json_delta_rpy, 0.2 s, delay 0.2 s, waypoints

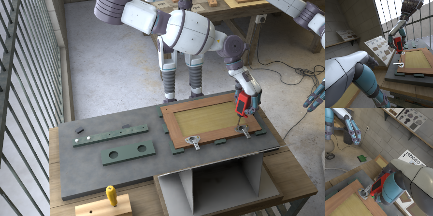R 673 23 210, 0 0 -100, 94 34 0, 37, tips 18 28 153, 30 83 154, 6 88 154. L 712 318 192, -4 -42 -91, -55 76 -33, 119, tips 21 14 152, 30 -130 154, 6 -130 154. Base. Camera 1407 -521 1078, -67 18 -72, 26 96 0

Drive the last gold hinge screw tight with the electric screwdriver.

{"right": {"position": {"x": -1.2, "y": -1.0, "z": 1.1}, "rotation": {"roll": -0.1, "pitch": 0.0, "yaw": 11.3}, "grip": 0.18, "thumb": {"thumb_x": 14.2, "thumb_y": 29.4, "thumb_z": -7.7}, "index": {"index_x": -0.7, "index_y": -14.3, "index_z": -4.0}, "middle": {"middle_x": -0.3, "middle_y": -10.1, "middle_z": -3.1}}, "left": {"position": {"x": -0.2, "y": -0.3, "z": -1.2}, "thumb": {"thumb_x": -0.1, "thumb_y": 0.0, "thumb_z": 0.0}, "index": {"index_x": 0.1, "index_y": 0.0, "index_z": 0.0}}, "base": {"forward": -0.2, "left": 0.0, "turn_left": 0.0}}
